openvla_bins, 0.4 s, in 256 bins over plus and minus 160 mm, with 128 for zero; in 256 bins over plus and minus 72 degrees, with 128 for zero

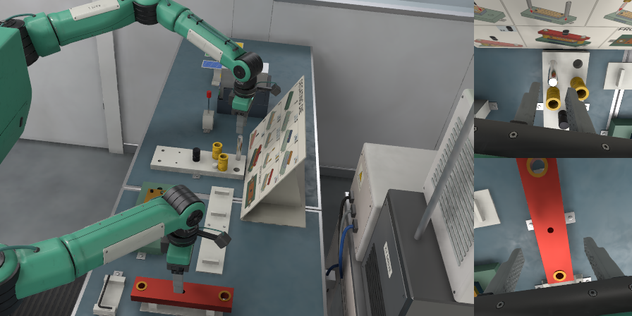R -126 261 1146, -8 78 62, -9 62 -78, 78. L 14 -100 1566, -7 77 63, -25 60 -76, 33. Base. Camera 1070, 7 -77 -63

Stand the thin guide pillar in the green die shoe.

128 128 128 128 128 128 181 127 139 137 129 129 128 78 128 128 128
